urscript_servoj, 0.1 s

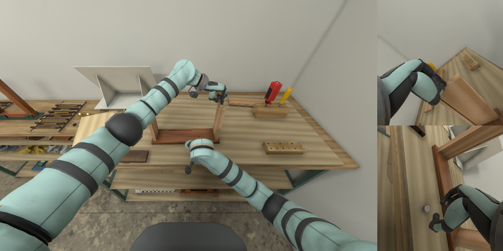R joints 32 13 -42 108 35 -105 47, 450 -24 47, 18 -26 -95, 82 57 0, 15, tips 14 20 91, 14 59 92, 5 36 63. L joints 82 6 -31 40 110 -76 -25, 576 -141 243, -3 -35 -94, -17 92 -34, 0, tips 18 -37 68, 14 -42 105, 5 -36 62. Torso joints 294. Base. Head 0 42. Camera 112 1 584, 69 0 -72, 0 -100 0
servoj([0.5607, 0.2270, -0.7381, 1.8856, 0.6121, -1.8285, 0.8225]) # right
rq_move(209) # right
set_thumb([0.014, 0.020, 0.091]) # right
set_index([0.014, 0.059, 0.092]) # right
set_middle([0.005, 0.036, 0.063]) # right
servoj([1.4303, 0.0973, -0.5479, 0.7051, 1.9224, -1.3280, -0.4329]) # left
rq_move(255) # left
set_thumb([0.018, -0.037, 0.068]) # left
set_index([0.014, -0.042, 0.105]) # left
set_middle([0.005, -0.036, 0.062]) # left
set_torso([0.294])
set_base([0.000, 0.000, 0.0000])
set_head([-0.0014, 0.7325])

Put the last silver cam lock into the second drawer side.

servoj([0.5749, 0.2077, -0.7714, 1.8536, 0.5756, -1.8976, 0.9822]) # right
rq_move(208) # right
servoj([1.4317, 0.0847, -0.5496, 0.6747, 1.9177, -1.3248, -0.4547]) # left
set_thumb([0.017, -0.037, 0.068]) # left
set_index([0.013, -0.046, 0.105]) # left
